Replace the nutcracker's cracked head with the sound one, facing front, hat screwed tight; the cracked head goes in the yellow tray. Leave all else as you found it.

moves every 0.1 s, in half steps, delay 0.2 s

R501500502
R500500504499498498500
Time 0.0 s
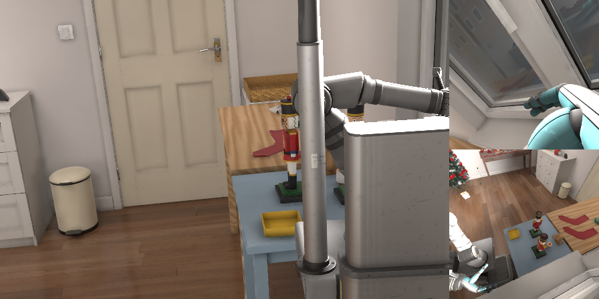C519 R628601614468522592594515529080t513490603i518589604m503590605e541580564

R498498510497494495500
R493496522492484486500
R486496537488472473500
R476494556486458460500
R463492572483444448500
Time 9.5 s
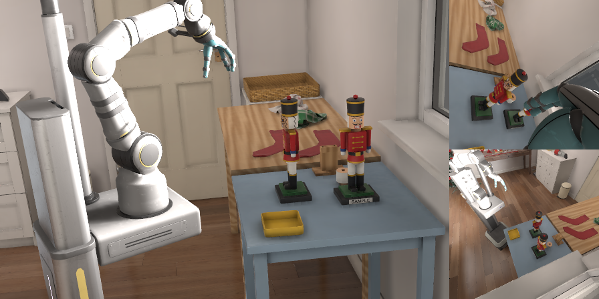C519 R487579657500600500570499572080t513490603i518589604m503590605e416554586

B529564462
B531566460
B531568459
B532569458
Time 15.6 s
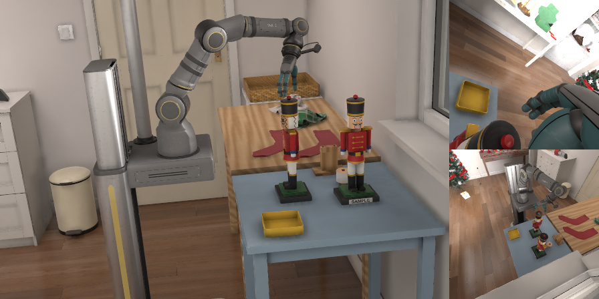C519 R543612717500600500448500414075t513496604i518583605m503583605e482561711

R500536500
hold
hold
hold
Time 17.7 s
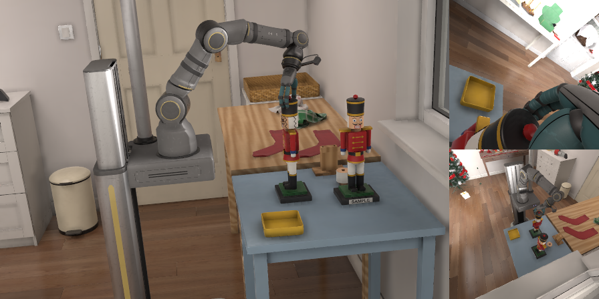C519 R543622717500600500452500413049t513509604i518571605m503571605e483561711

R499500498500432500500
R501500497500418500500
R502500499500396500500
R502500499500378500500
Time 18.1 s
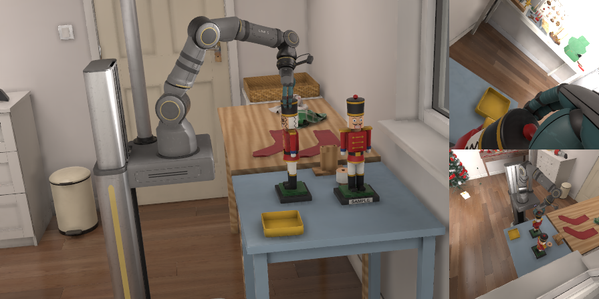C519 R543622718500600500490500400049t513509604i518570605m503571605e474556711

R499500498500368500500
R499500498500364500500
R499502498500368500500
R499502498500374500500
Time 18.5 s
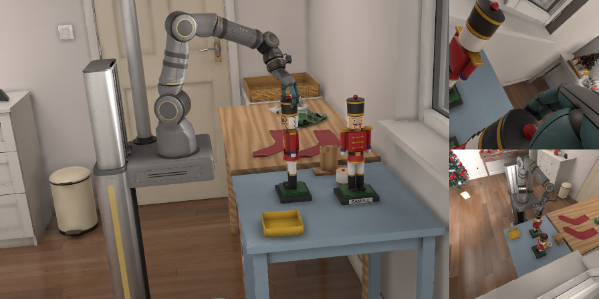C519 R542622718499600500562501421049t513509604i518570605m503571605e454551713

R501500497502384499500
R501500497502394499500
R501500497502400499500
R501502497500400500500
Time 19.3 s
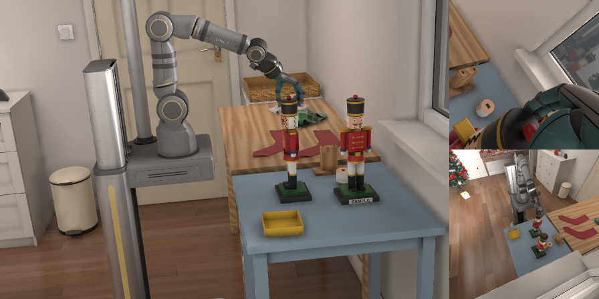C519 R542622718500600499594501534049t514509604i518571605m503571605e444550709

R504500498503364501500
R504500498503362501500
R504500498503362501500
R504500498501360502500t500534491i499477496m501488498
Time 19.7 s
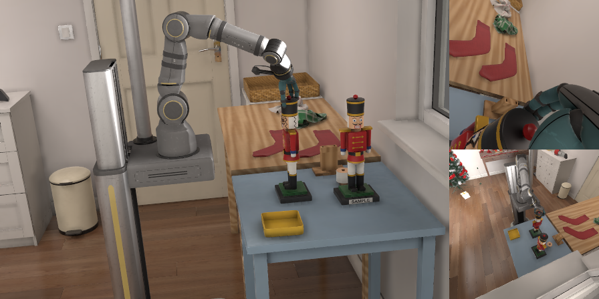C519 R542622717500600499535501594049t514509604i518571605m503571605e463552709

R504500498501360502500
R502500499501374502500
R502500499501418502500
R502500499501462502500
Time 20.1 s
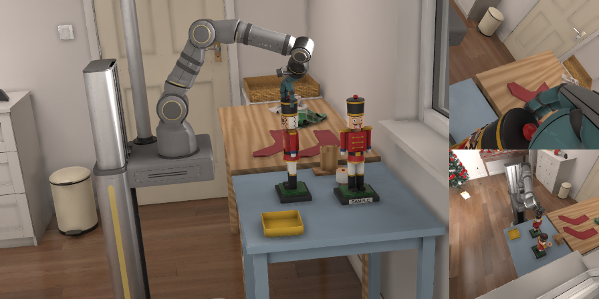C519 R542621717501600500454501589049t513509604i518571605m503571605e481560709

hold
hold
Rt501531493i499479497m501489498
R503500501500506500500t500514498i500490499m500495499
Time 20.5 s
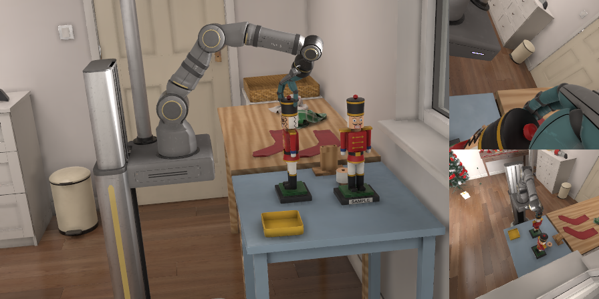C519 R542621717501600500440500580049t513509604i518571605m504571605e484562709

R503500501500518500500t500499500i500501500m499500500
R501498502500538500500t500499500m500501500
R500498500500572500500t500499500i499502500m500502500
R500498500500606500500t500499500i499502500m500502500
R500498500500628500500t500497500i500504500m500504500
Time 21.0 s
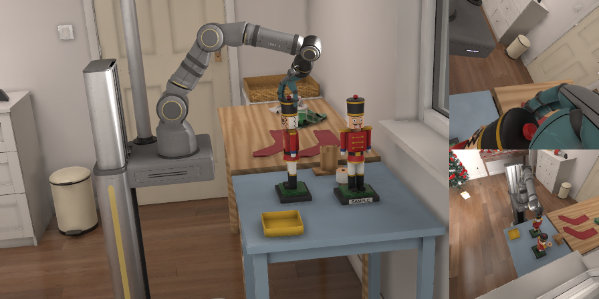C519 R542621717501600500448500585053t513507604i518572605m503572605e483561709

R500498500501636502500t500492500i500506500m500506500
R500498500502638499500t500495500i500504500m500503500
R502498499502638499500t500498500i500501500m500500499
R502498499500636500500t500501500i500498500m500498500
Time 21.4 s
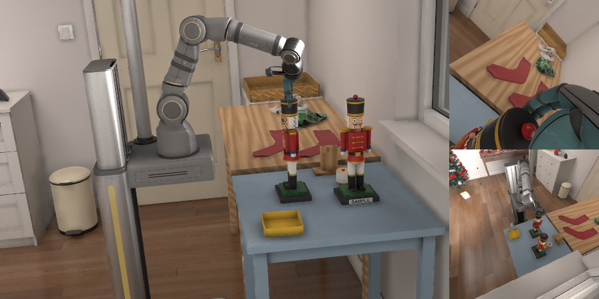C519 R542621718500600499525501597063t513502604i518578605m503577605e463552709

R502500499500632500500
R503500501500622500500t500501500
R503498501501610497500
R504496500501602497500t500501500
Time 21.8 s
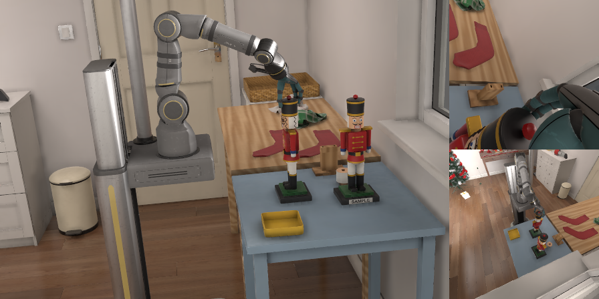C519 R542622717499600500588501548062t513501604i518577605m503576605e446550708

R504498500499600498500
R504498500500602500500
R504500500500608500500
R505498497499620498500
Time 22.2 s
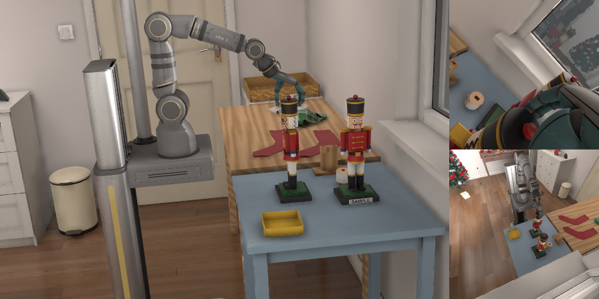C519 R542622718499600500600501495061t513502604i518577605m503576605e442550711

R505498497499632498500
R507498496498638496500
R505498497499640498500
R503500496499638498500
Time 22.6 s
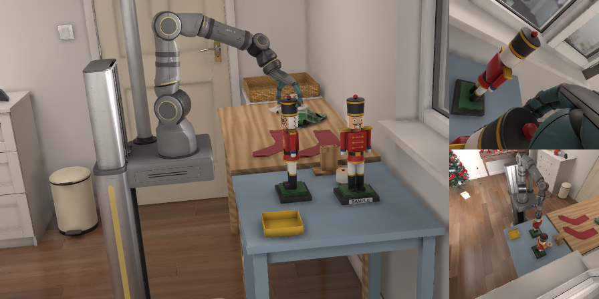C519 R542621718499600501566501425061t513502604i518577605m503576605e455551712

R500500496498638501500
R498502496498638501500e614554493
R498502496499618503500
R498502496498574501500
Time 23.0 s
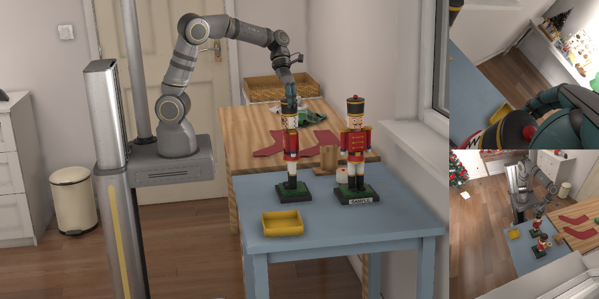C519 R543621718501600501499501400061t513502604i518577605m503576605e472555711

hold
hold
hold
hold
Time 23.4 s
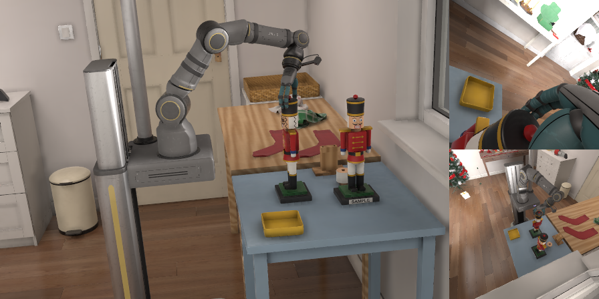C519 R543621717500600500448500415061t513502604i518577605m503576605e483562710

Rt500505500i500494500m500495500
hold
Rt500505500m500495500
Rt500505500i500495500m500495500
Rt500503500i500498500m500499500
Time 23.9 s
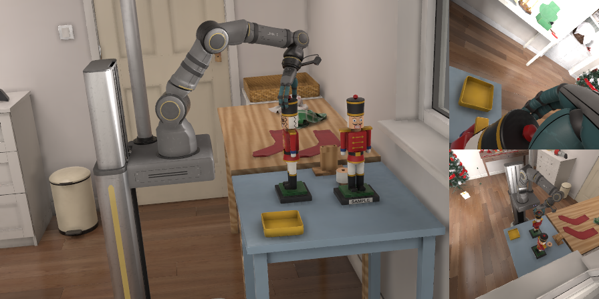C519 R543622717500600500448500415054t513505604i518572605m503573605e483562710

Rt500511500i500493500m500497499
Rt501520498i499488499m500494499
Rt501523497i499486499m500493499
R500498500500480500500m500493499
R500498500502440499500t502523496i500484498m500491498
R500498500502400499500
R500498500500378500500
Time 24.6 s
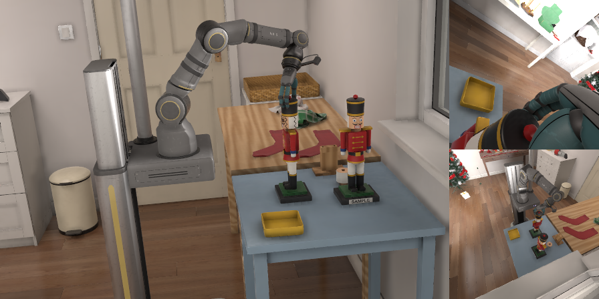C519 R543622717500600500453500412050t513508604i518570605m503571605e483561711

R500496500500370500500
R500496500500370500500
R500498500500370500500
R500498500500370500500
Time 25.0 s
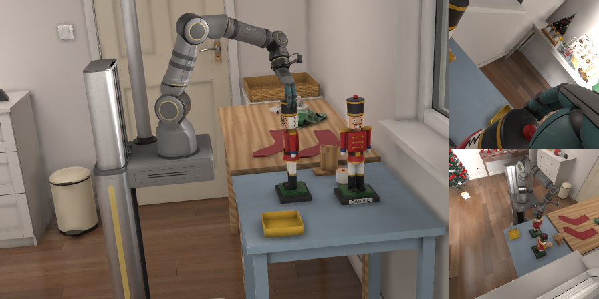C519 R543622718500600501533501405049t514508604i518570605m503570605e463552711

R500498500500374500500
R499498498502380499500t499523497i499485498m501492499
R499498498502388499500
R501496497501394497500
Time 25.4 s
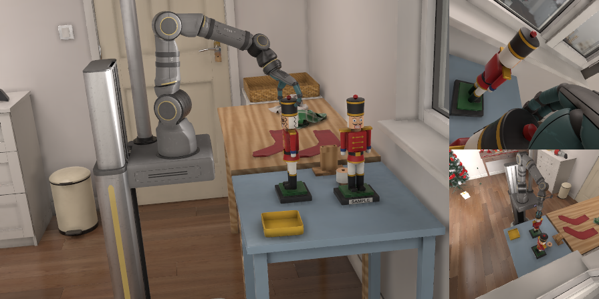C519 R542622718499600500585501447049t514508604i518570605m503570605e448550714

R501498497501400497500
R501498497500402500500
R501498497501398502500
R501498497501390502500
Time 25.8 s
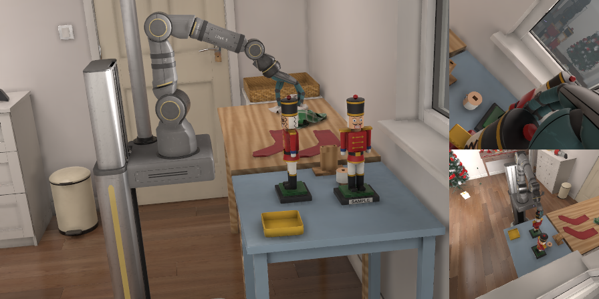C519 R542621718500600500600500508049t514509605i518570605m503571605e442550712

R503498496503380501500
R503498496503374501500
R503498496503370501500
R503498496503370501500
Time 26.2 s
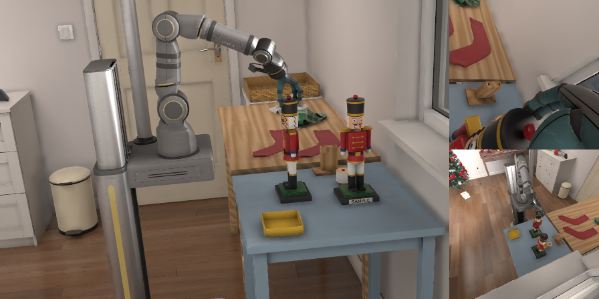C519 R542621718500600499566501575049t513509605i518571605m503571605e454551708

R503498496503368501500
R504498498503368501500
R504498498501368502500
R504498498501376502500
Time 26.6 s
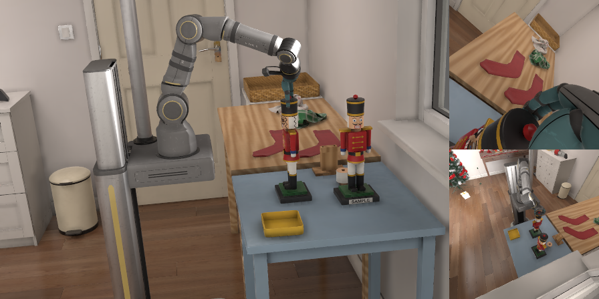C519 R542621717501600499494501600049t513509605i518571605m503571605e473556709

R502498499501414502500
R502498499501456502500
hold
hold
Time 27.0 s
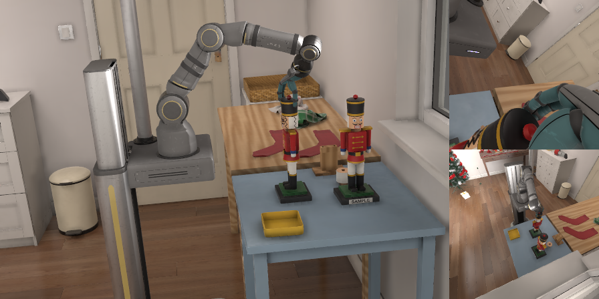C519 R542621717501600500442500581049t513509605i518571605m503571605e483562709

hold
R502498499501502502500t499511499i499492500m501495500
R502498499501506502500t500501500i500500501m500499500
R502496499500518500500t500499500i500501500m500501500
R502498499500538500500t500498500i500501500m500501500
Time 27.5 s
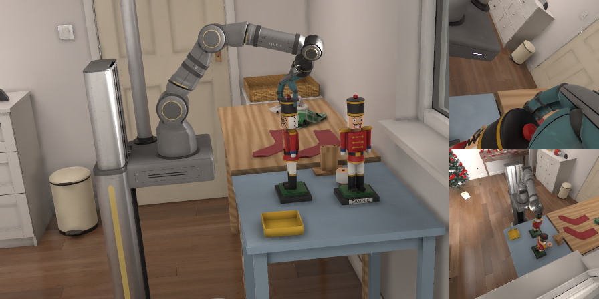C519 R542621717500600500440500580050t513508605i518571605m503571605e484562709

R500498500500574500500t500498500i500502500m500502500
R500498500500606500500t500498500i500502500m500503500
R500498500500628500500t500495500i499504500m500504500
R500498500500636500500t500496500i499502500m500502500
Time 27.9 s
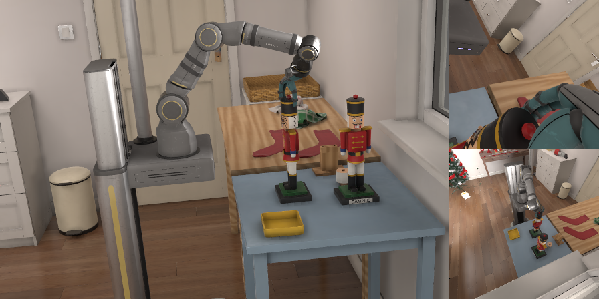C519 R542621717500600500458500591055t513506605i519573606m504573606e481560709

R500498500500638500500t500498500
R500498500500636500500
R500500500500634500500
R502500499500632500500
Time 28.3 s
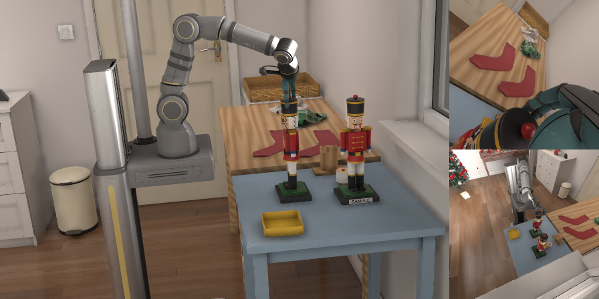C519 R542621717500600500545501589061t513502605i518576606m503576606e458551708

R504500498499622498500
R504498500501610497500
R505496502501602497500
R505498502502602499500
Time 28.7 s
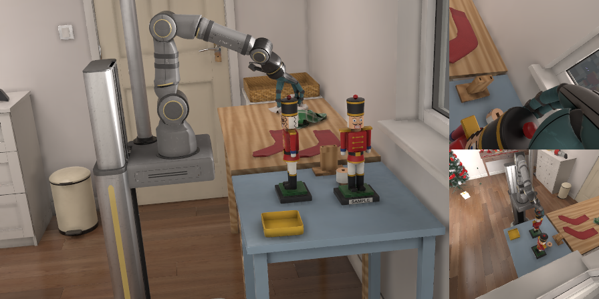C519 R542621717498600500592502540061t513502605i518576606m503576606e446550708

R504498500500602500500
R504500498500608500500
R504500498499620498500
R505498497499632498500
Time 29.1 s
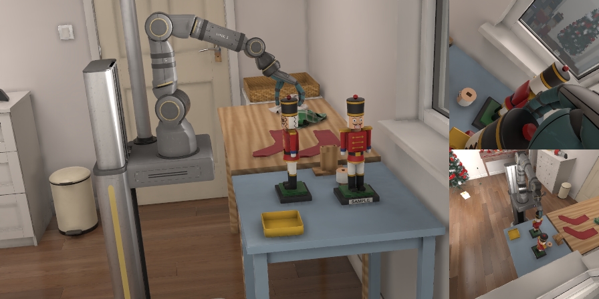C519 R542621718499600501598501480061t513502605i518576606m503576606e442550713

R505496497498638496500
R504498495499640498500
R503500496497640499500
R500502496498638501500
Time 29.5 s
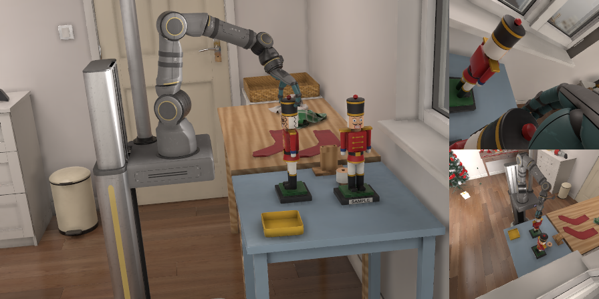C519 R543621718500600501549501413061t513502605i518576606m503576606e460552712

R500502496498638501500
R498502496498616501500
R499500498498572501500
hold
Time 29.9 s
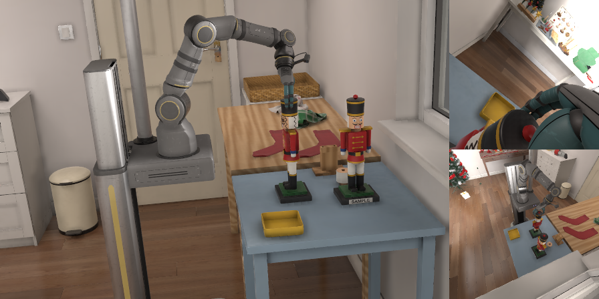C519 R543621717501600501478501403061t513502605i518576606m503576606e476558711

R497500499501508502500
R499500498
hold
hold
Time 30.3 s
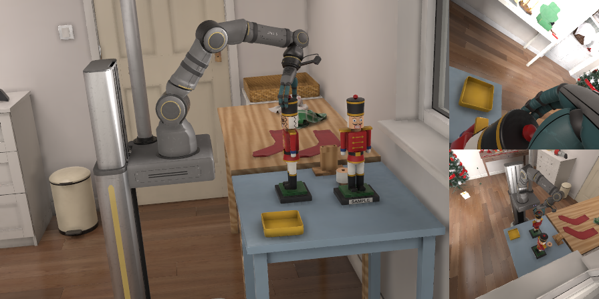C519 R543621717500600500448500415061t513502605i518576606m503576606e483561711

Rt500503500i500497500m500495500
hold
Rt499503500i500497500m500495500
Rt499503500i500497500m500495500
Rt500503500i500497500m500499500
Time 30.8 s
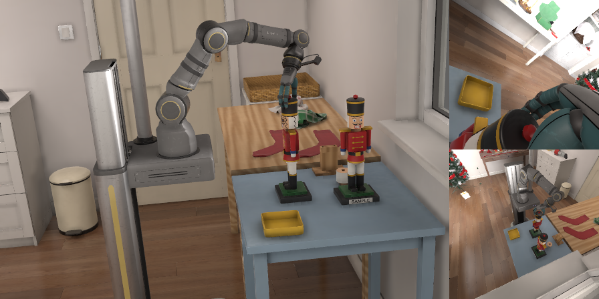C519 R543621717500600500448500415055t513505605i518573606m504572606e483562711

Rt500500499i500497500
Rt500498500i500496500
Rt500502500i500499500m500498499
Rt500511500i500494500m500495499
Rt501520499i500489499m500493499
R502498499500480500500t501522497i500486498m500492498e489492492
R502498499502438499500t501522497i499485498m500490498
R502498499501400497500
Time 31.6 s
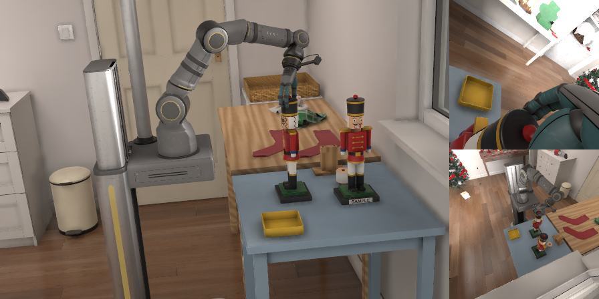C519 R543621717500600500448500415050t513507605i518570606m503571605e483561711

R500498500499378498500
R500498500499372498500
R500498500500370500500
R500498500500370500500
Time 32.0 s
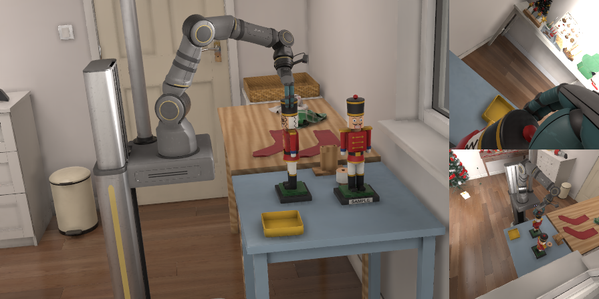C519 R543621717501600500503500400049t513508605i517569605m503570605e473556711

R498498501500370500500
R498498501500372500500
R497498499500380500500
R499498498502388499500
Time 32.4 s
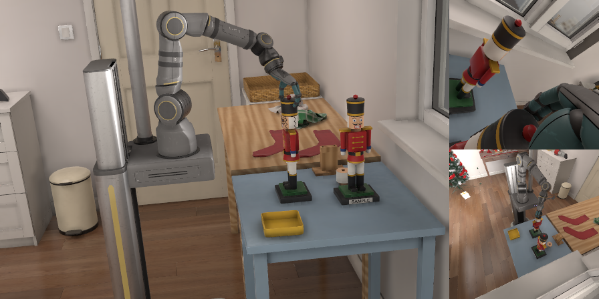C519 R543621718500600500573501432049t514508605i517569605m503570605e452550713

R501498497501394497500
R501498497502398499500t499522497m501491499
R501498497500398500500
R501498497501394502500
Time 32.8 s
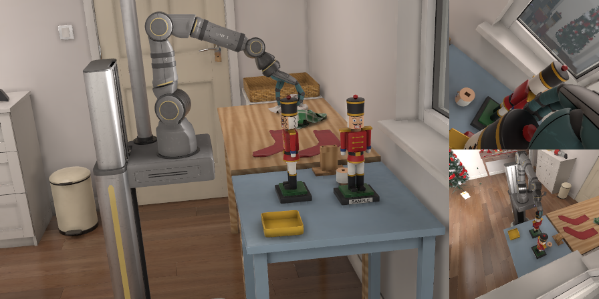C519 R542621718500600500600500494049t514508605i517570605m503570605e442550713

R501498497502388499500
R501498497503380501500t498521496i500485498
R501498497503374501500
R503498496503370501500
